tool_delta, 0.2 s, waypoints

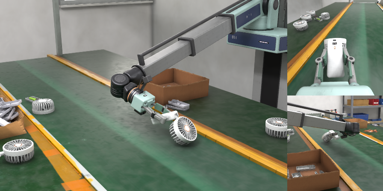R 73 477 1270, 74 36 -57, -60 -1 -80, 41. Camera 558, 0 30 95, 100 1 0

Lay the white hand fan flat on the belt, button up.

R482500483500489500490
